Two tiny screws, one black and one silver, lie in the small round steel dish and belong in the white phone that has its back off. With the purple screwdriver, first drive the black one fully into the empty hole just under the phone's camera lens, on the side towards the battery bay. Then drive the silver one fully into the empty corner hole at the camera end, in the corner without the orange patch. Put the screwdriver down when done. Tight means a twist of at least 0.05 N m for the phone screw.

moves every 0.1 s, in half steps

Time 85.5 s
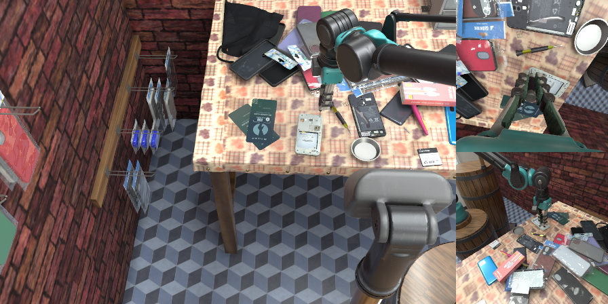C556 R548759463498600500490500400013

R497502491499618499500
R497502491500618500500
R496502493500620500500
R494502494500620500500
R493502496500620500500
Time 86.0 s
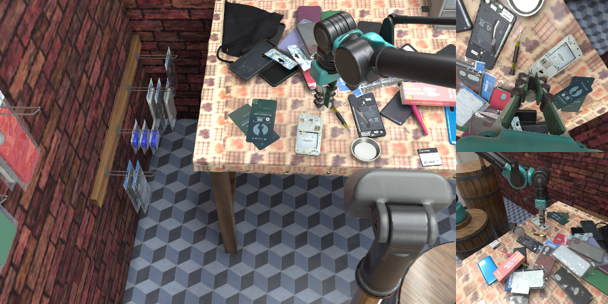C556 R547759461500600501406500465013

R493502496500620500500
R493502498499618501500
R493502501499618501500
R494502503499620501500
R496502504500620500500
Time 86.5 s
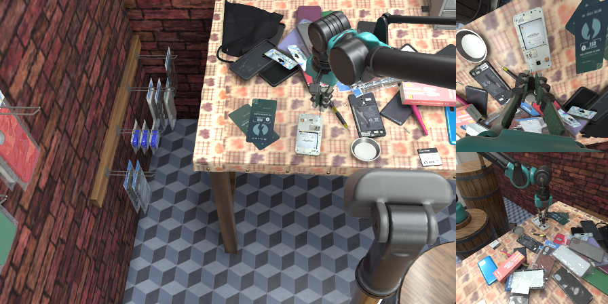C556 R545759462501600501428500569013

R497502506501620501500
R497502506501620501500
R500502506500618503500
R501502507500618503500
R503502506500620500500
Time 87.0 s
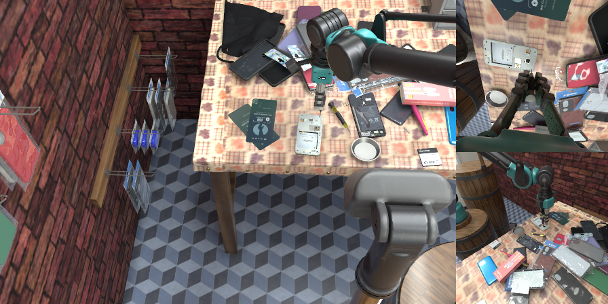C556 R545759463501600500520500598013

R504502504500612500500
R504502502501570501500
R503502500501526501500
hold
hold
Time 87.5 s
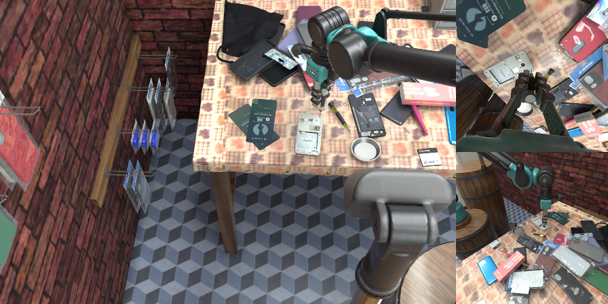C556 R545759464501600499575500566013

R500496500500500500500
R500490497500492500500
R499490496500450500500
R497492491500406500500
R497496491500388500500
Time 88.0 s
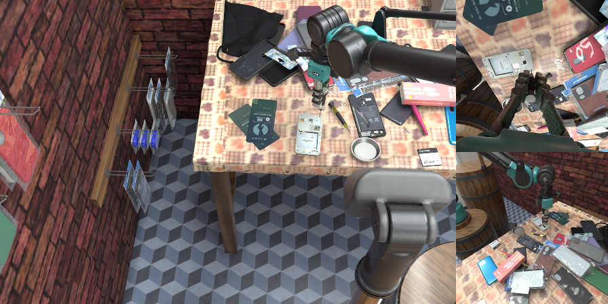C556 R545758464501600499546500589013

R499498490500384500500
R500498492500382500500
R502496490500382500500
R505496490500382500500
R506496492500382500500
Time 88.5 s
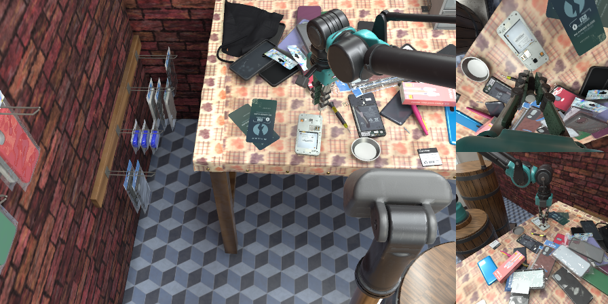C556 R545758462501600500450500587013

R507496493500384500500
R509498495500384500500
R509498497500382500500
R507496499500382500500
R508496500500382500500
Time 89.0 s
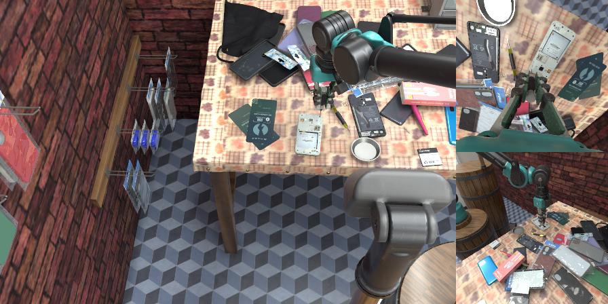C556 R547758461500600501402500482013

R507496502501382501500
R506498503501382501500
R506498503501382499500
R504498504501382499500
R501496507500382500500
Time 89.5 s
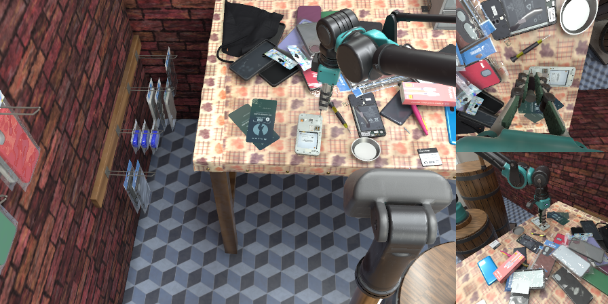C556 R548758462498600501474500403013

R501496507500382500500
R500496506500384500500
R497498506500384500500
R496498504500382500500
R494496503501382501500
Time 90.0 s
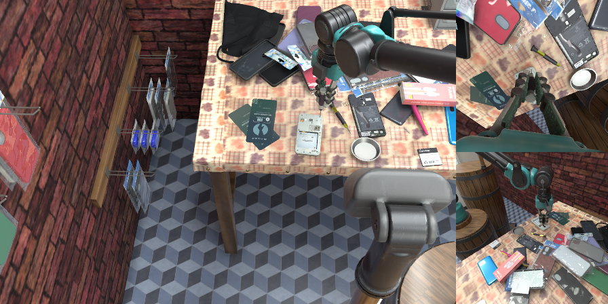C556 R548758464499600498575500434013

R493496501501382501500
R492498500500382500500
R493498498500390500500
R496502498500432500500
R499504499500484500500
